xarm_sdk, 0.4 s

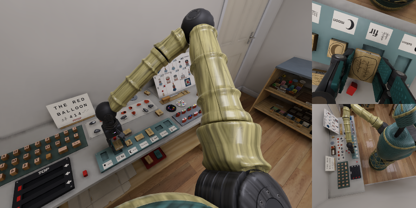R 569 -161 59, 0 -1 -100, 10 99 -1, 43. Base. Head -40 40. Camera 116 -54 682, 59 -49 -64, -64 -77 0
arm.set_servo_cartesian([569.0, -161.4, 58.8, -179.2, 0.0, 174.1])
arm.set_gripper_position(327)
base.move(0.0, 0.0, 0.0)
head.move(-39.9, 40.1)

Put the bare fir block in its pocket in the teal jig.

arm.set_servo_cartesian([564.5, -148.7, 57.5, -179.9, -0.1, 173.6])
arm.set_gripper_position(260)
